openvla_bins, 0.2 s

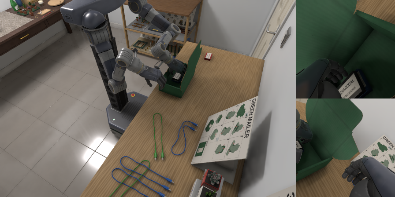R 43 -76 939, 18 63 76, 98 -7 -18, 42, tips 15 18 124, 21 75 125, 4 75 125, -12 76 122, -27 77 110. L 197 -157 1166, 21 36 91, -88 -35 33, 63, tips 15 -8 124, 21 -85 126, 4 -86 125, -12 -85 122, -27 -86 109. Base. Camera 848, -5 -63 -77

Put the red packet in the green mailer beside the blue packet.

128 128 128 128 128 128 111 128 128 128 128 128 128 128 128 128 128 128 128 128 128 128 125 115 114 128 128 128 166 128 128 128 128 128 128 128 129 128 128 128 128 128 128 128 128 128 128
